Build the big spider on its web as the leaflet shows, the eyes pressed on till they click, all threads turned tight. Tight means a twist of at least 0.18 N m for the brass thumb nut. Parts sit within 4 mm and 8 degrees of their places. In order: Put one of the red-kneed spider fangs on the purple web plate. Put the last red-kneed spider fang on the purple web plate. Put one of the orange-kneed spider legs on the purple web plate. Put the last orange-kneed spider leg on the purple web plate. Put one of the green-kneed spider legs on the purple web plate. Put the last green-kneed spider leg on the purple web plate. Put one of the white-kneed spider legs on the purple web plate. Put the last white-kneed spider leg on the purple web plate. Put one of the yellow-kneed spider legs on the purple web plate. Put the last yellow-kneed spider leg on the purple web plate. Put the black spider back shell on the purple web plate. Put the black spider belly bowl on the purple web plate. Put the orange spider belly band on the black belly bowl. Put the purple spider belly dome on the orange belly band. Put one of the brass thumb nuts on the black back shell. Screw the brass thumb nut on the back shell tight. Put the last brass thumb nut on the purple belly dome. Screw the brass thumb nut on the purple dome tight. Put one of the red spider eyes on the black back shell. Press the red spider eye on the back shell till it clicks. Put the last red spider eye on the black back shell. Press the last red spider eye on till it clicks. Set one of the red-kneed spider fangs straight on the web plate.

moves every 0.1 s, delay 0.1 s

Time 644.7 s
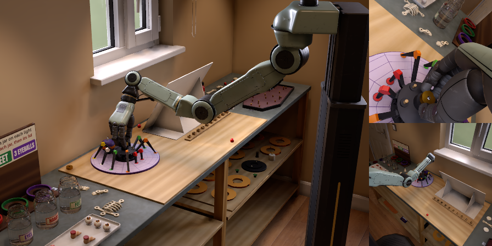C522 R435724753501600500441501419017t519538648i531574650m508573650r487552567e522688742

R501501500500538501500
R501500500501537501500
R500501500501537500500
R500501500500538500500
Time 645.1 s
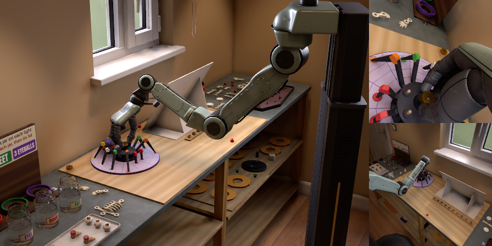C522 R435724753500600500407500464017t519538648i531574650m508573649r487552567e532700734

R501500500500538500500
R500501500501537500500
R500501500501537500500
R501500500501537500500
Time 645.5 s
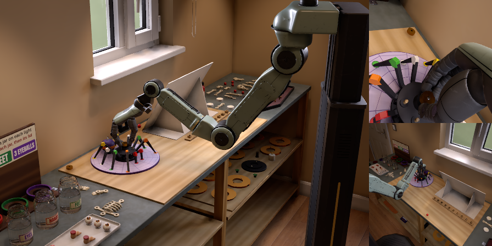C522 R435724752500600499404500527017t519538648i531574650m508573649r487552567e537706725

R500501500501537500500
R500500499500537499500
R500500499500537499500
R500501500501537500500
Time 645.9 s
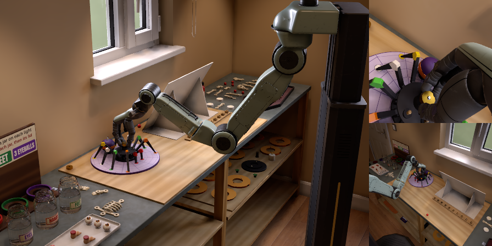C522 R435724752500600499429501570017t519537648i531574650m508573649r487552567e535705718

R500500500501537500500
R500500500501537499500
R499500500500537499500
R499500500500537500500
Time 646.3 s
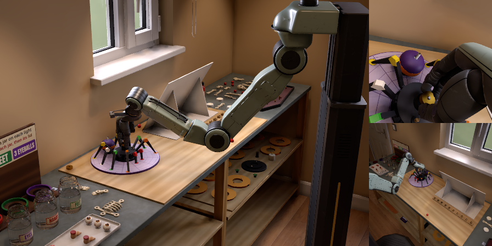C522 R435724752500600499477500597017t519537648i531574650m508573649r487552567e525699714

R500500500500537500500
R500500500500530499500t501508498i499496499m500497499
R500500500500503499500t500502500i500499500m500499500
R500500500500475500500t500499500i500501500m500501500
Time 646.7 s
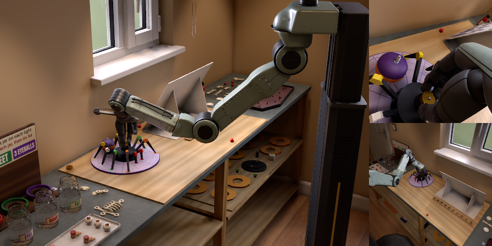C522 R435724752500600500506500600018t519536648i531574650m508573650r487552567e517692713

R501500500500463500500
R501500500500462500500t500499500i500501500m500501500
R500500500500462500500t500499500i500501500m500501500
R499501500500462501500t500497500i500503500m500504500
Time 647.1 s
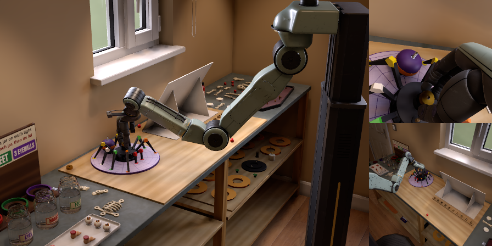C522 R435724752501600500457500590021t519535649i531576650m508574650r487552567e529702715

R500500500499463501500m500504500
R501500501499463500500
R500500501500463500500i500501500m500502500r500498505
R500500501499463501500t500501500r500498506
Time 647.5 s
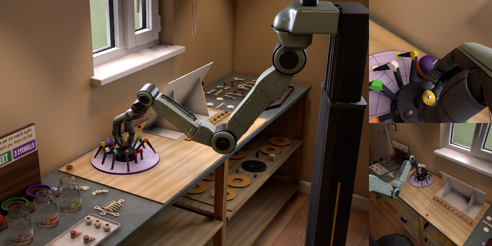C522 R435724752501600500415501553027t519532648i531579650m508578650r487551568e536706720

R501500501499463501500r500499506
R501500501499463500500r500499506
R500500501499463500500r500499506
R499500501499463500500r500498505
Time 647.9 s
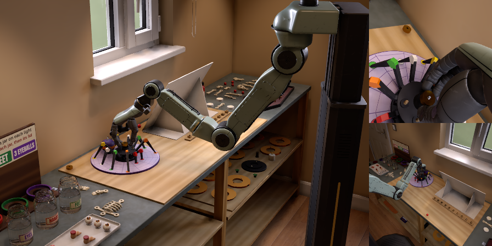C522 R435724752500600501400500498027t519533648i531579650m508579650r487549577e536704728

R500500501499463500500t500499500
R500500501499463500500
R500500501499463499500
R500500500499463499500
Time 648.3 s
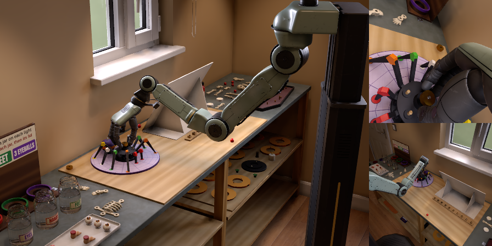C522 R435724753500600501416501445028t519532649i531579650m508579650r487548579e529696737

R500499500499463500500
R500499501499463500500
R500499500500465499500
R499499500500468500500t500501500i500498499
